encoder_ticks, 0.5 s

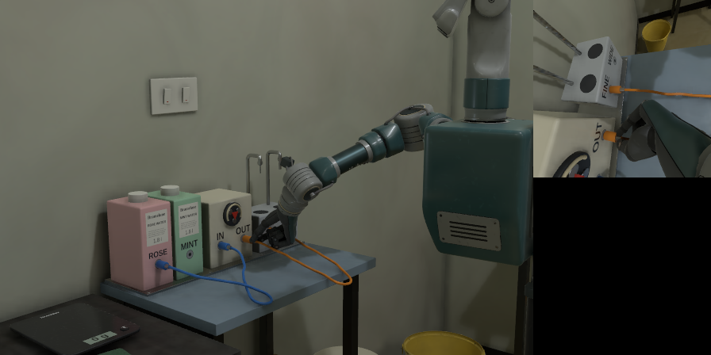R joints 94 38 -113 100 -130 67 22, 651 -132 67, 77 35 -53, -7 -78 -62, 0, tips 8 38 124, 16 54 126, 7 45 62, -10 43 56, -22 42 51. Torso joints 606. Base. Camera -348 1140 511, 59 -78 -18, -80 -60 -1
3120,2483,762,3186,565,2815,2293,0,8,38,124,16,54,126,7,45,62,-10,43,56,-22,42,51,606,0,0,2048

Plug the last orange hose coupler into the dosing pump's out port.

3118,2470,766,3165,561,2806,2288,0,18,67,110,22,22,109,7,45,63,-10,43,56,-21,41,52,606,0,0,2048
